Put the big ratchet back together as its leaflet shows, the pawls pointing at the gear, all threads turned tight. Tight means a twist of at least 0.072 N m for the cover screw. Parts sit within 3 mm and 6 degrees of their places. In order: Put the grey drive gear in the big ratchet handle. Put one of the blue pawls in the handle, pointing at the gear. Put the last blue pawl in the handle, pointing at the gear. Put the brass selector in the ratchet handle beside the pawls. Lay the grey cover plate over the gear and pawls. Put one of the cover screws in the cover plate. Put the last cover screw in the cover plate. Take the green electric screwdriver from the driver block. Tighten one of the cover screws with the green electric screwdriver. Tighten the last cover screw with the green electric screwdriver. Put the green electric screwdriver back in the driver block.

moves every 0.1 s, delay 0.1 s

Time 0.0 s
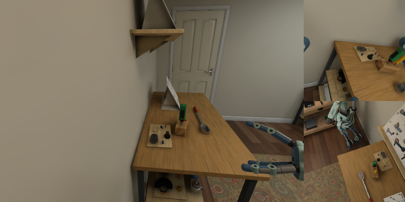C521 R572572330424526560563503578142t500418647i571541647m429541647e552518254 E488522

hold
E498511
E495536
E491566
E488587
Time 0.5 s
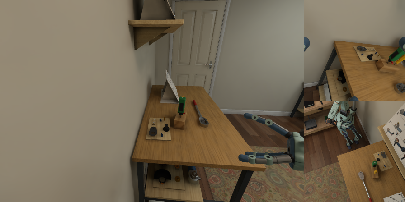C526 R571571331423526559562503579142t500418647i571541647m429541647e552516255 E488527

E487589
E490567
hold
hold
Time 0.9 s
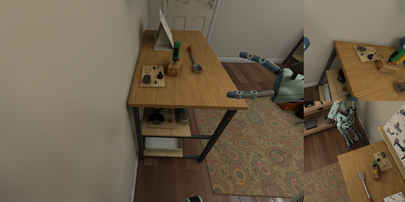C546 R565563338421526555557503582142t500418647i571541647m429541647e550509261 E485546

hold
hold
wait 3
R500498500
R500493500e500493499
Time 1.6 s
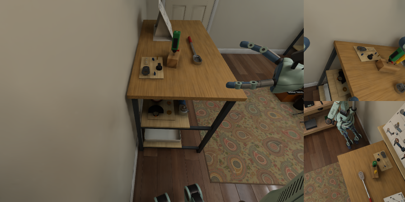C547 R565563339420526554557503582142t500418647i571541647m429541647e550508262 E484548

R500486500e501486498
R500481500e501481498
R500476500e500480497
R500475500e500480497
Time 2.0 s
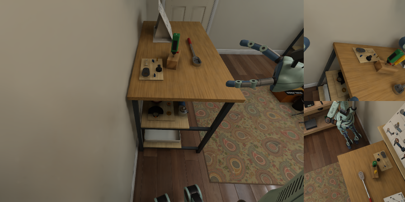C547 R565562339420526554557503582142t500418647i571541647m429541647e550508262 E484548

R500478500e501480498
R500479501e501479499
R500479501e501479499
R500479500e501479499
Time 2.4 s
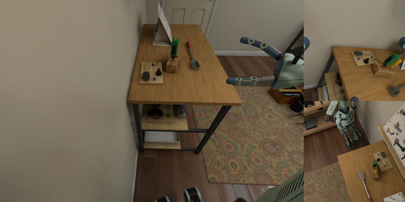C547 R564560340420526554557503582142t500418647i571541647m429541647e550507261 E484548

R500479500e501478499
R500478501e501478499
R500478501e501477500
R500479500501500500500e502477500
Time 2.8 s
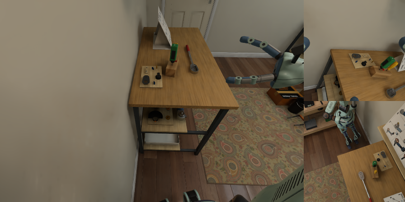C547 R564559341420526554557503582142t500418647i571541647m429541647e550507262 E484548

R500480500e502477500
R500480500e502476500
R500484500e504476500
R500490500499500500500e505478501
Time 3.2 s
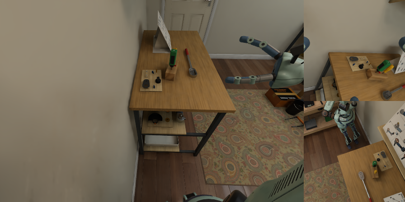C547 R564560341420525555557502582142t500418647i571541647m429541647e551506262 E484548

R500497500
hold
R500501498
hold
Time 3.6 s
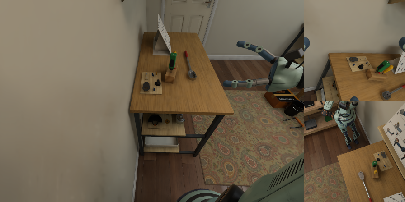C548 R564564341420526554557503582142t500418647i571541647m429541647e552507262 E484548

hold
hold
B506499497
B515496490
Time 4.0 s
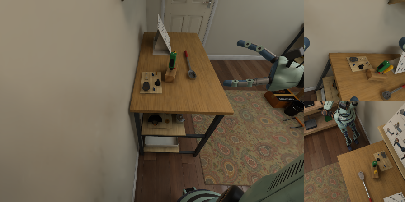C548 R564563342420526554557503582142t500418647i571541647m429541647e552507262 E484548

R500500502 B527493483
B539490476
B549487470
B555485466
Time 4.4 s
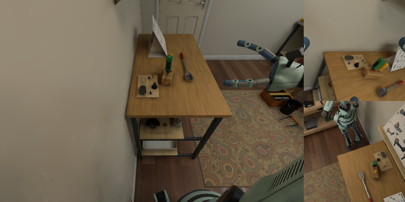C547 R564563342420526555557503582142t500418647i571541647m429541647e552507266 E484548

B559484463
B562483461
B562482461
B560483462
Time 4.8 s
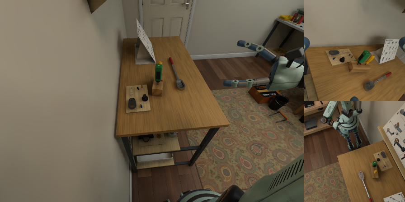C547 R564563341420526555557503582142t500418647i571541647m429541647e552507266 E484548

B556484464
B549487469
B541489474
B531492481
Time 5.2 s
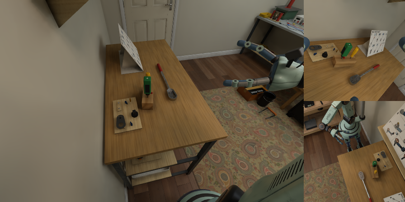C548 R564563341420526554557503582142t500418647i571541647m429541647e552507264 E484548

B519495488
hold
hold
hold
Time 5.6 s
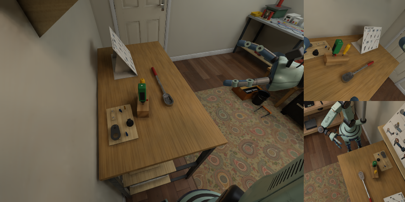C548 R564563341420526554557503582142t500418647i571541647m429541647e552507262 E484548

hold
hold
hold
hold
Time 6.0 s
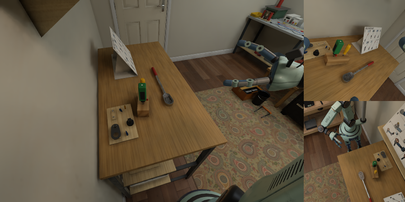C548 R564563342420526554557503582142t500418647i571541647m429541647e552507262 E484548

hold
hold
hold
hold
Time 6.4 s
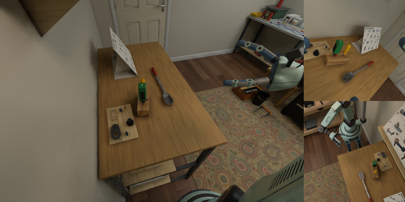C547 R564563342420526554557503582142t500418647i571541647m429541647e552507263 E484548

hold
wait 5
R496506502498497498500t500512500i490494500m510494500
R491514505495494496500
R485520507491490494500t500511499i491495499m509495499
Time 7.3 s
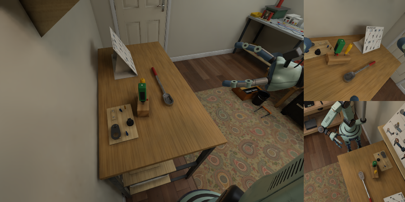C547 R562566342419530550554504584129t500428647i563536647m437536647e553507264 E484548

R481524505489486491500t500507499i491495499m509495499
R479528500488482487500t500506500i490495500m510495500
R478529494488479484500t500505500i489494500m510494500
R479528486489476481500t500506500i489494500m511494500
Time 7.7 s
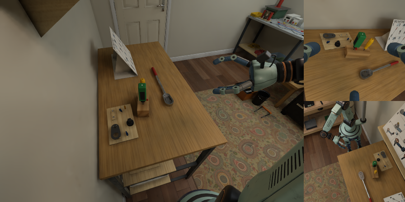C547 R555576342416548526535511593110t500435647i554531647m446531647e554508268 E484548

R481525480491475479500t500507500i490494500m510494500
R483522476494474478500t500508500i490494500m510494500
R483522474497473478500t500508500i490494496m510494496
R482524477500473479500t500509500i490494493m510494493
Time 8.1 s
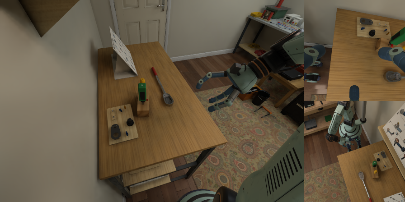C547 R546590330437576487498515599082t500445647i540523646m460523646e550508268 E484548

R478527481503473480500t500509500i489494488m511494488
R470533490506472482500t500510499i489494489m511494489
R462537498508473484500t500512493i490494493m510494493
R457539508509476487500t500512490i491495497m509495497
